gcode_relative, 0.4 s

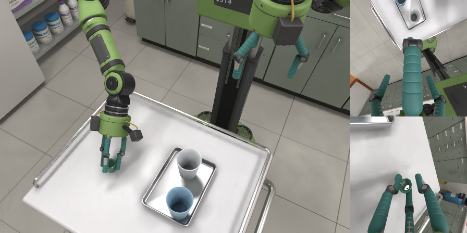R 644 -142 954, 68 18 -71, 68 18 71, 36. L 455 143 1299, 0 0 -100, 0 -100 0, 102. Camera 886 184 1667, -54 -27 -80, -47 88 1

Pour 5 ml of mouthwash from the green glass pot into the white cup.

T1 G91 G1 X-12.3 Y23.4 Z47.1 A0.0 B-0.1 C-1.5 S34.0
